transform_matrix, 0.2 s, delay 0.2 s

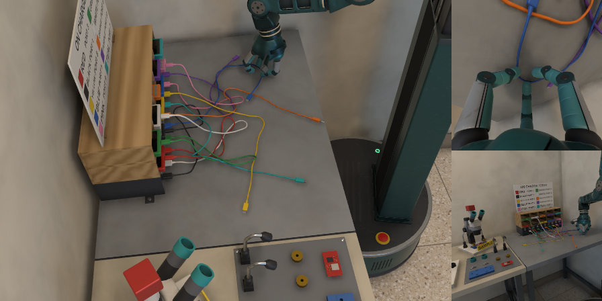R 369 -49 24, 30 -18 -94, 80 -50 34, 24, tips 0 -21 152, 17 10 152, -17 10 152. Base. Camera 245 1081 1058, 13 -61 -78, -99 -14 -6
matrix: 0.529 0.795 0.296 0.369 0.848 -0.499 -0.176 -0.049 0.008 0.344 -0.939 0.024; gripper: 0.024; thumb: 0.000 -0.021 0.152; index: 0.017 0.010 0.152; middle: -0.017 0.010 0.152
base: 0.000 0.000 0.000

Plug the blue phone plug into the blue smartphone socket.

matrix: 0.530 0.796 0.293 0.370 0.848 -0.497 -0.183 -0.070 0.000 0.345 -0.938 0.021; gripper: 0.028; thumb: 0.000 -0.026 0.155; middle: -0.018 0.010 0.152
